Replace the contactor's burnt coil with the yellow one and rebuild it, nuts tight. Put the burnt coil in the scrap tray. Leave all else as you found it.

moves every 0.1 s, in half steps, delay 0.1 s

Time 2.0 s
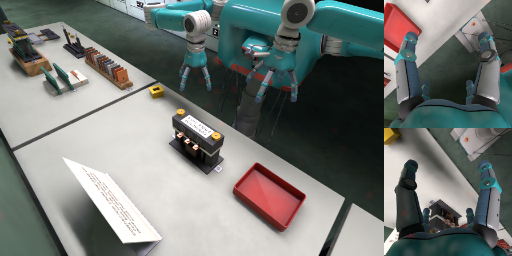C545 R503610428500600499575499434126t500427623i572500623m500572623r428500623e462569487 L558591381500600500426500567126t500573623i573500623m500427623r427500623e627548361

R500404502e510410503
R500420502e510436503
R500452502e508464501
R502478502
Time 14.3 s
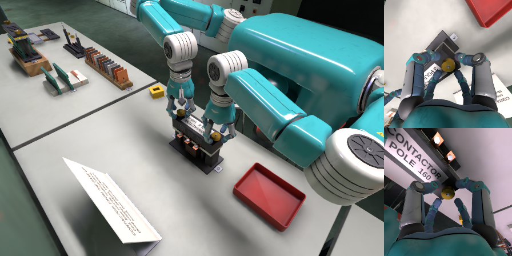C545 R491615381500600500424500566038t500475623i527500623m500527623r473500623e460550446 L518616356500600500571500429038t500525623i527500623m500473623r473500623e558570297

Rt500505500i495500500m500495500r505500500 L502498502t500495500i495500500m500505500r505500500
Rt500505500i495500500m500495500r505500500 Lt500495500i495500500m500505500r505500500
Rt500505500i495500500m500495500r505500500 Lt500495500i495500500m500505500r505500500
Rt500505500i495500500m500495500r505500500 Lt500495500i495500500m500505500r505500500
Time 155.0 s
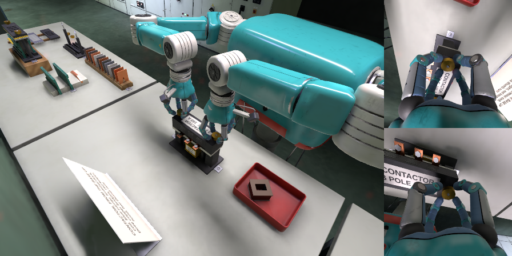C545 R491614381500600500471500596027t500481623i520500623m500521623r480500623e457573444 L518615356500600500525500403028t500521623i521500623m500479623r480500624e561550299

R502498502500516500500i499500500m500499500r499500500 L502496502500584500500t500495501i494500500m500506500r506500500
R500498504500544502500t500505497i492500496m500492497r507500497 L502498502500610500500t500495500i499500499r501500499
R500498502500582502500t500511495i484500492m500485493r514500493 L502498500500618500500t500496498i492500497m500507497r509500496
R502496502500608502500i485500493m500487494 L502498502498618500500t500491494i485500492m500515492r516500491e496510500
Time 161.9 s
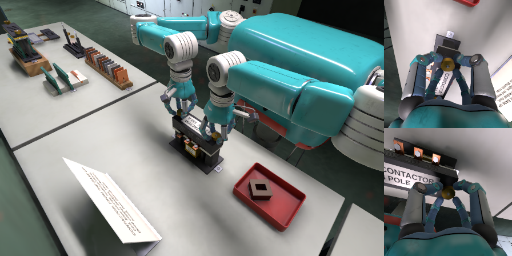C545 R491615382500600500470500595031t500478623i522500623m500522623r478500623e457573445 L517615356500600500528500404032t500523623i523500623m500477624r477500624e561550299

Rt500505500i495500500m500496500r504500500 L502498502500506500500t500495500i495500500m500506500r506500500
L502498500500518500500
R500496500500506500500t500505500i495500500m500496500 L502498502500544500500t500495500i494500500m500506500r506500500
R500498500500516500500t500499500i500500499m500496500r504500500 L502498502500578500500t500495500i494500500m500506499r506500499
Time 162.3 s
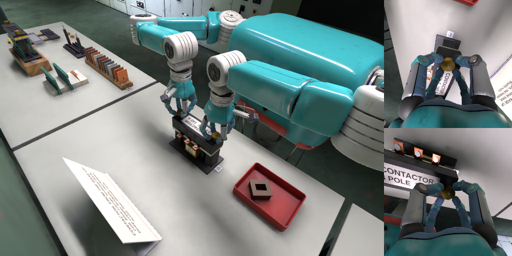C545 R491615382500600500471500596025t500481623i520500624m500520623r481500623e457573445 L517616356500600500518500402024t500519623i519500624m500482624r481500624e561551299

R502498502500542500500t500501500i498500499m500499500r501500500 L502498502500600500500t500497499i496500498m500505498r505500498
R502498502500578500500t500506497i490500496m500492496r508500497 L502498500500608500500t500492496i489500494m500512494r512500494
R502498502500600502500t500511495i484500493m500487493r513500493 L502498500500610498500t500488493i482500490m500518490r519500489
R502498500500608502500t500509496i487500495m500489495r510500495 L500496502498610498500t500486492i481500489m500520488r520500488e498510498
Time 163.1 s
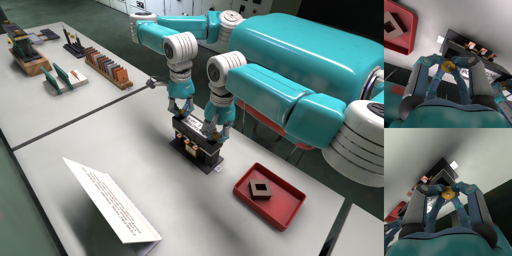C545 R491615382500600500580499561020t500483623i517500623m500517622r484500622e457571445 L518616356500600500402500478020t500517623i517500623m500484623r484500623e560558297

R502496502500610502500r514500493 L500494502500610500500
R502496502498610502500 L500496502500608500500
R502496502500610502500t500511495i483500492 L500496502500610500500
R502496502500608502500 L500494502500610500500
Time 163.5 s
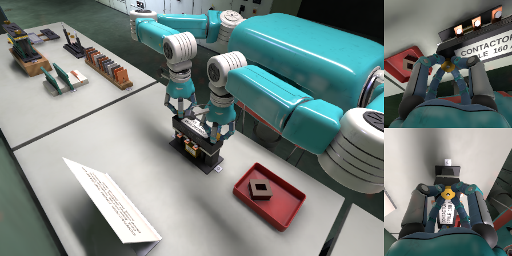C545 R491615382500600500599500484020t500483623i517500622m500517622r483500622e457569445 L518616356500600500417500556020t500517622i517500623m500484623r484500623e560561297

R502496502500608502500r515500493 L500494502500610500500
R502496502500610502500i483500491 L500496502500610500500
R502496502498610500500e502484502 L500496502500610498500
R502496502498610500500 L502494502500610498500
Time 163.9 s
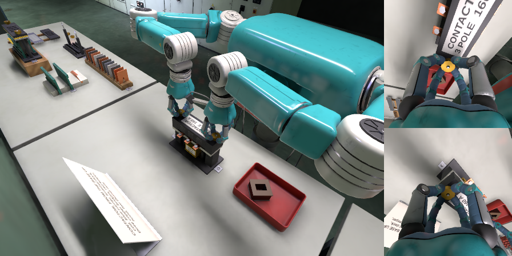C545 R491615382500600501556501417020t500483623i517500623m500517622r483500622e457567446 L518616356500600500483500599020t500517622i517500623m500484623r483500623e559563297

R502496502500608502500 L502494504500608500500
R502496500500610502500 L502494504500610500500
R502496500500610502500 L502494502500610500500
R502496502500610502500t500512493i482500490m499485492r516500491 L502494502500610500500
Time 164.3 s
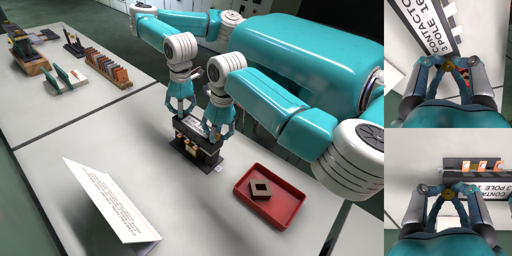C545 R491615382500600500480500402020t500483623i516500623m500517622r483500622e458565446 L518616356500600500559500580020t500517622i516500623m500484623r483500623e559565297

R502496502500610502500m499484492r517500491 L502494502500612500500
R502496502498608502500m499484492 L502494502500610498500
R502496502498610502500t500512494m499484492 L502494502500610498500
R502496502500610502500i481500490m499484492e502486500 L502494502500610500500
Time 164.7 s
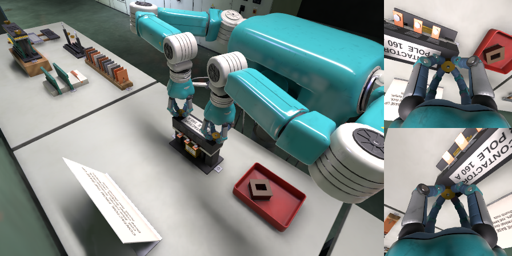C545 R491615382500600500415500447020t500484622i516500622m500517622r483500622e458564446 L517616356500600500599500512020t500517623i517500623m500484623r483500623e559567297

R502494502500610500500 L502494502500610500500
R502494502500610500500 L502494502500612500500
R502496502500500500500 L502496502500500500500
hold
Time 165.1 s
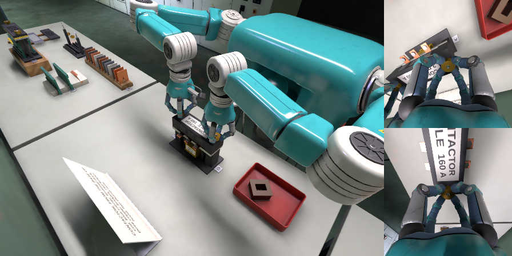C545 R491615382500600500401500516020t500484622i516500623m500517622r483500622e458562446 L517616356500600500583500444020t500517623i517500623m500484623r483500623e559569296

hold
hold
L502496502
Ri481500489m499484492
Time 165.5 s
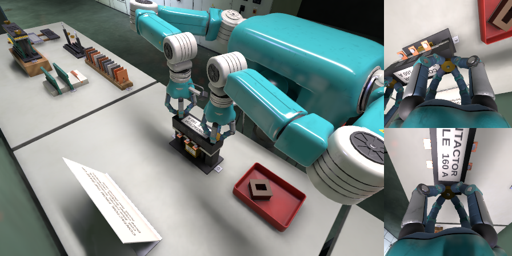C545 R491615382500600500400500495020t500484622i516500623m500517622r483500622e458562446 L517616356500600500593500463020t500517623i517500622m500484623r484500623e559568297

R502496502500506500500m499484492
R502496502500518500500m499484492
R502496502500534502500m499484492
R502496502500548502500m498484492
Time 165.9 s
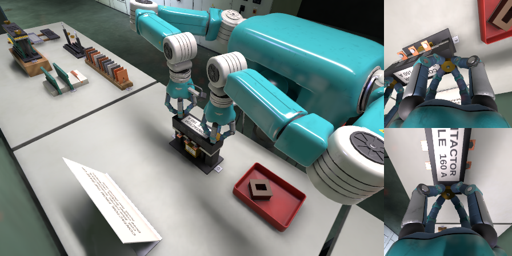C545 R491615382500600500400500508020t500484622i516500622m500517622r483500622e458562446 L517616356500600500593500463020t500517623i517500622m500484623r484500623e559568297

R502496502500558500500m498484492
R502496502498562500500m498484492
R502496502500554502500m498484492
R502496502500536502500m498484492
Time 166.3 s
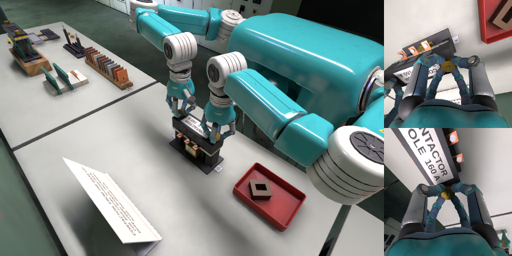C545 R491615382500600500412500547020t500484622i516500622m500517622r483500622e458561446 L517616356500600500593500463020t500517623i517500622m500484623r484500623e559568297

R502496502500526500500m498484492
R502496502500498500500m498484492 L502498502500500500500
Ri481501489m498484492r517501491
Ri481501489m498484492r517501491
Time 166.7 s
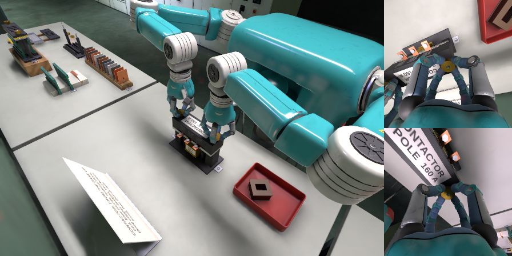C545 R491615382500600500414500551020t500484622i516500622m500517622r483500622e458561446 L517616356500600500593500462020t500517623i517500622m500484623r484500623e559568297

Ri481501489m498484492r517501491
Ri481501489m498484492r517501491
Rt500509496i484501492m498487494r514501493 L502496502t500490495i486501493m499515493r516501492
Rt500504499i494500498m499495498r505500498 Lt500496498i494500497m500506497r506500497
Rt500499500i501500500m500501500r499500500 L502494502t500501500i501500500m500499500r499500500
R502496502t500498500i502500500m500502500r498500500 Lt500502500i502500500m500498500r498500500
R502496502t500497500i503500500m500503500r497500500 Lt500503500i503500500m500497500r497500500
Rt500496500i503500500m500504500r496500500 Lt500504500i504500500m500497500r497500500
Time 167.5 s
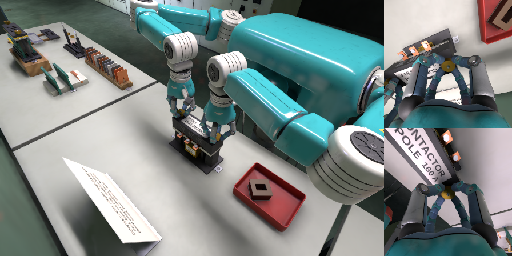C545 R491615382500600500414500551025t500481623i519500623m500520623r481500623e458561446 L518616356500600500593500463025t500520623i519500623m500482623r481500624e559568297

R502494502t500489500i512500500m500511500r489500500 Lt500511500i511500500m500488500r488500500
R500482502t500484500i517500500m500516500r484500500 L504484500t500516500i516500500m500483500r483500500
R496468504t500486500 L506468494t500513500i514500500
R477462520 L520462477
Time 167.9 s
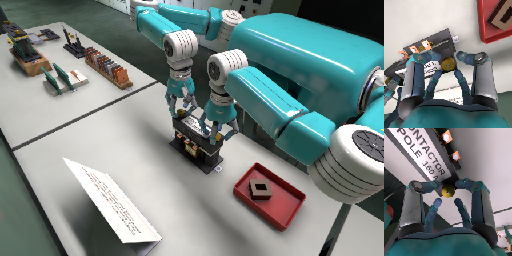C545 R490611382500600500414500551053t500467623i533500623m500533623r468500623e458559447 L518613355500600500593500463053t500534623i532500623m500468623r467500624e559566296

R454464535m500504500 L537464455
R435466551 L552466434i502500500m500498500
R422470559 L561468420
R420474564 L560472418
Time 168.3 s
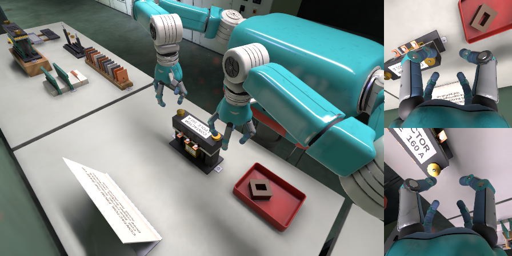C545 R477605392500600500414500551060t500463623i537500623m500536623r464500623e458557461 L528606342500600500593501463059t500537623i536500623m500464623r463500624e572564285

R426478559 L557476426
R443482544500500500500 L542484445
R462488529 L530490464
R481494513 L515494483
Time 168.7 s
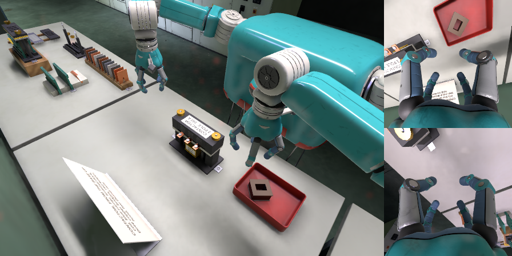C545 R464601402500600500414500551060t500463623i537500623m500537623r464500623e460556473 L537602329500600500593501463060t500537623i536500623m500464623r463500624e585563277

R494498504500500500500
L500496500
hold
hold
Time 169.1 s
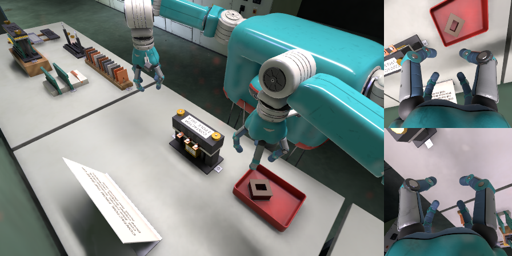C545 R463601402500600500414500551060t500463623i537500623m500537623r464500623e460556474 L537602328500600500593500463060t500537623i536500623m500464623r463500624e586563277

L502498502
hold
R502498500
hold
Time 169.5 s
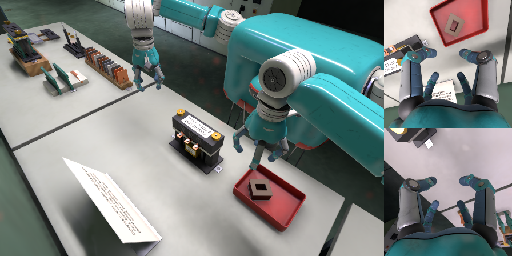C545 R463601402500600500414500551060t500463623i537500623m500537623r464500623e460556474 L537602328500600500593500463060t500537623i536500623m500464623r463500624e586563277

hold
hold
hold
hold
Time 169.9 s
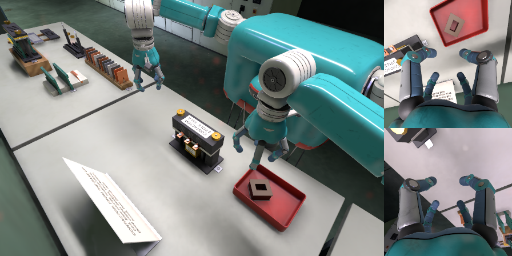C545 R463601402500600500414500551060t500463623i537500623m500537623r464500623e460556474 L537602328500600500593500463060t500537623i536500623m500464623r463500624e586563277

done
